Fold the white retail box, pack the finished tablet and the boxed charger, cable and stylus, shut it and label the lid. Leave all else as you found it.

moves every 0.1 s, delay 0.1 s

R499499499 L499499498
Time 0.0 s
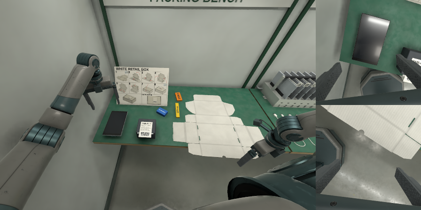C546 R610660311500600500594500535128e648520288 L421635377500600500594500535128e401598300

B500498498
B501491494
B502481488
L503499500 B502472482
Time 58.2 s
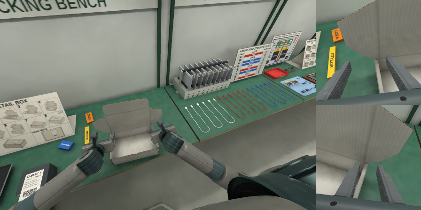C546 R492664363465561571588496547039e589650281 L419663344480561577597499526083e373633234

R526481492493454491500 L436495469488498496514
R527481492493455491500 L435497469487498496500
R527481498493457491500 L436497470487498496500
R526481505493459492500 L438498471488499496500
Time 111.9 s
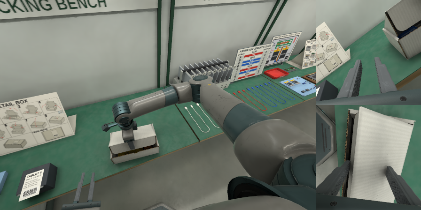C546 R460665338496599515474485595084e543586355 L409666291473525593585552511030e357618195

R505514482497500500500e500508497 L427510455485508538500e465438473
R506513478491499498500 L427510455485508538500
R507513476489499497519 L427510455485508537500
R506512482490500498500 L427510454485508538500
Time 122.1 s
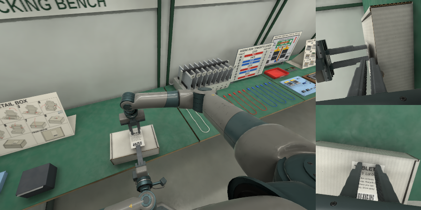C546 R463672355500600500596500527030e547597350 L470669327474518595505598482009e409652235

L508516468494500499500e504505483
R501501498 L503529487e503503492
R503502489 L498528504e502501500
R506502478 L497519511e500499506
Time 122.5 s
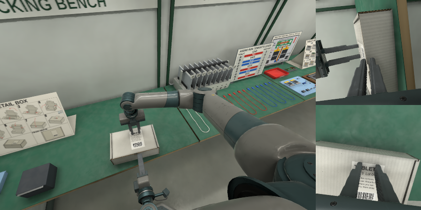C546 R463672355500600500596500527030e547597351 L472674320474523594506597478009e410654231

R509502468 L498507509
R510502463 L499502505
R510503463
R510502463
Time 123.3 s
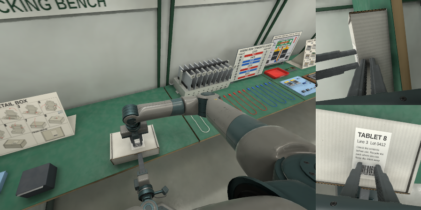C546 R468673336500600501596500527030e552602348 L472677323474524594506597477008e410653232

hold
hold
hold
hold
R503484498e501490505 L499493483
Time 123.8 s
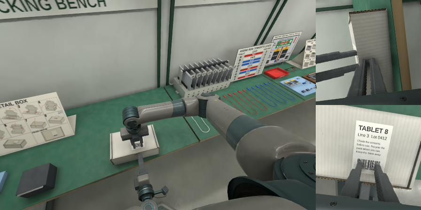C546 R469673334500600501596500527030e552603348 L472677323474523594506597477008e410653232

R508468499499500500540e506481509 L496486468500500500540
R522460501500500500540 L481478462500500500540
R538466502500500500540 L464474467500500500540
R552477503500500500518 L449471476500500500539e448483480
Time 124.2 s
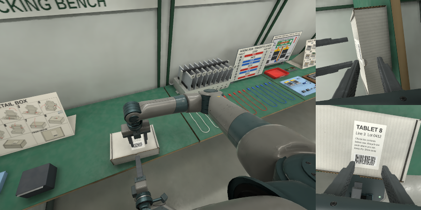C546 R473664333500600500596500527070e554599350 L469673314474524594506597477050e407653227

R559483504 L442471480e442477481
R561485505 L440470481e441473482
R562486504 L443471482501499500500e445471481
R562486503 L459478486
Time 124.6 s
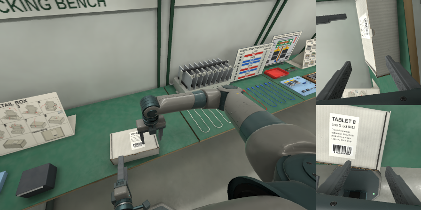C546 R493658336499600501596501527080e577592349 L449663307475525593506597476080e385644219

R560487502 L477487492
R544490502
R525494501
hold
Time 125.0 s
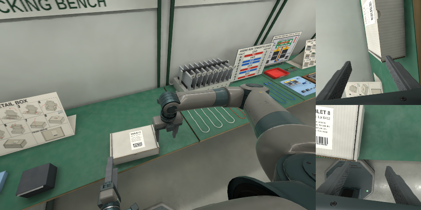C546 R508655337499600501596501527080e592589346 L443660305474524594507597477080e380641217

hold
R500499499500500499500
R500499499
hold
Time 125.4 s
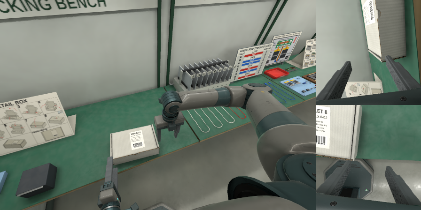C546 R509654337500600500596500527080e594588345 L443660305474524593507597477080e380641216

hold
hold
hold
hold
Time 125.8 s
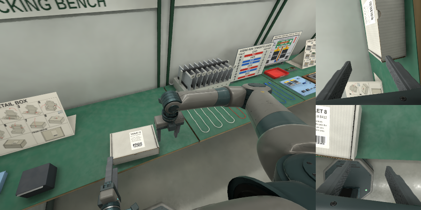C546 R509654337500600500596500527080e594588346 L443660305474524593507597477080e380641216

hold
hold
hold
hold
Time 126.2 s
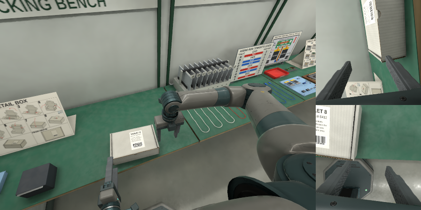C546 R509654337500600500596500527080e594588346 L443660305474524593507597477080e380641216

done
